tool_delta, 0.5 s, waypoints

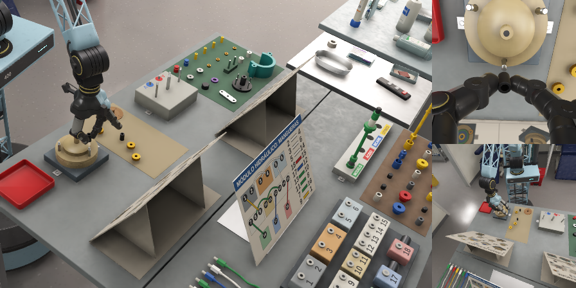R -206 1092 1168, 0 100 0, 57 0 82, 10, tips 0 -17 175, 30 96 175, 0 15 177, -30 102 174. Base. Camera 1239, 12 67 74, 98 -18 0

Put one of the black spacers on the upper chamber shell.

R499501520501500500490t500516493i500500500m500476489r500507495 B500500500
